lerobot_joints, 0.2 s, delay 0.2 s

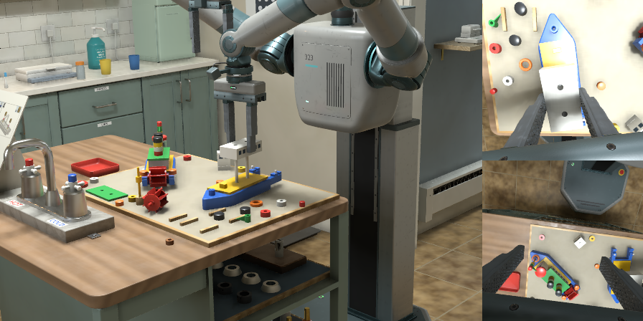R joints 140 48 -96 125 136 -97 78, 363 -219 341, 0 0 -100, 0 100 0, 128. L joints 128 18 -123 112 -61 62 86, 514 56 138, 0 0 -100, 16 -99 0, 53. Torso joints 627. Base. Camera 1737 1391 611, -65 -71 -27, -73 68 -3
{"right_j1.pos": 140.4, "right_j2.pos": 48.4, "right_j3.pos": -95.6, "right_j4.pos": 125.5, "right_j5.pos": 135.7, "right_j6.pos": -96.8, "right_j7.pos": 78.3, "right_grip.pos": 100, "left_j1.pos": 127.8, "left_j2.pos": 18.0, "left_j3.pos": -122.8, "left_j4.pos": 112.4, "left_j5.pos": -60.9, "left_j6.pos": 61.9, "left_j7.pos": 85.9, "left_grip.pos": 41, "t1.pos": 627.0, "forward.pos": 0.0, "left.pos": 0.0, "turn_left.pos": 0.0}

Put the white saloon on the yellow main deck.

{"right_j1.pos": 140.4, "right_j2.pos": 48.4, "right_j3.pos": -95.6, "right_j4.pos": 125.5, "right_j5.pos": 135.8, "right_j6.pos": -96.8, "right_j7.pos": 78.4, "right_grip.pos": 100, "left_j1.pos": 122.9, "left_j2.pos": 16.1, "left_j3.pos": -126.7, "left_j4.pos": 114.1, "left_j5.pos": -67.6, "left_j6.pos": 56.0, "left_j7.pos": 90.2, "left_grip.pos": 34, "t1.pos": 626.9, "forward.pos": 0.2, "left.pos": 0.1, "turn_left.pos": 0.0}
